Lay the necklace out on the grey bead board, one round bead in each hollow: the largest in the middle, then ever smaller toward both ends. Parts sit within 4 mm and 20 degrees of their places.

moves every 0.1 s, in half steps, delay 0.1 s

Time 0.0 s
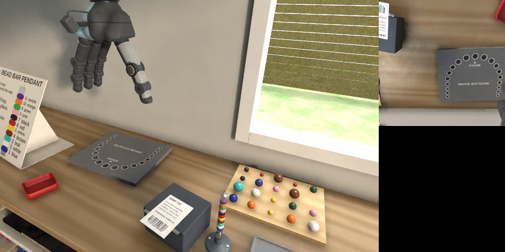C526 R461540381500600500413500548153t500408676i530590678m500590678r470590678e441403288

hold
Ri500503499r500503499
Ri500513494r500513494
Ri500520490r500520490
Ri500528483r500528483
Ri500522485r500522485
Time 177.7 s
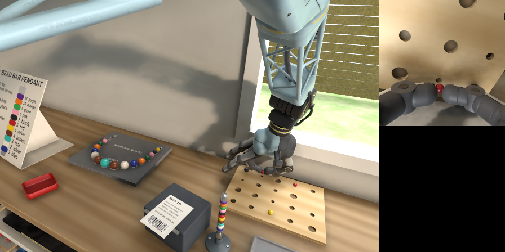C526 R565611398497597522403492522005t500483658i530612666m500510660r470612667e512478305

R502464501
R500470500
R500478500
hold
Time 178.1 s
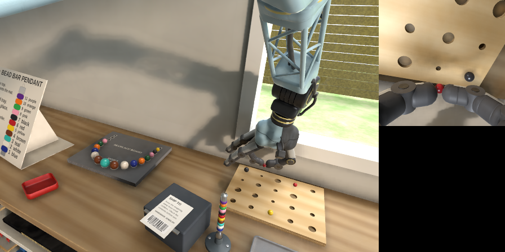C526 R565604398497597522403492522005t500483658i530610667m500510660r470611667e511473304

hold
hold
hold
R488496497
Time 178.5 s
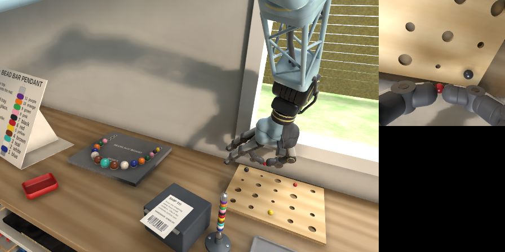C526 R565604398497597522403492522005t500483658i530610667m500510660r470611667e511472303

R475494494497502501500
R456492491497504501500
R439488493497506501500
R419486494496508500500
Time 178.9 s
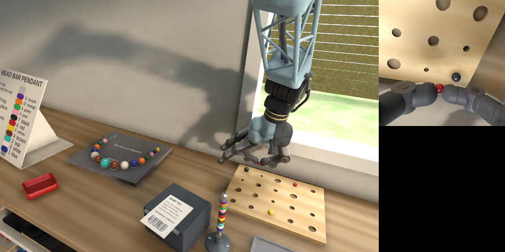C526 R558602397497598521403492524005t500483658i530610667m500510660r470611667e509468304

R406482500496508500500
R397482511494506501500
R397482521494504501500
R399484534493502500500
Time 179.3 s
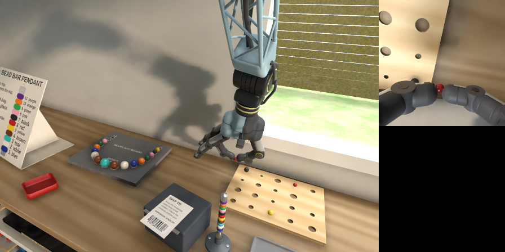C526 R539599398498598519405492530005t500483658i530610667m500510660r470611667e500456307

R400486544
R403490550494500501500e439486549
R407492555494500501500
R407498560494498501500
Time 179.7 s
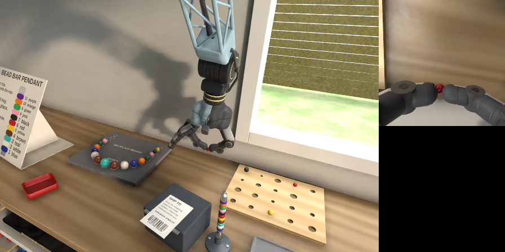C526 R518596407498599515405493531005t500483658i530610667m500510660r470611667e488451316

R408500561494498501500
R411506560494498501500
R411508560
R414512560496500500500
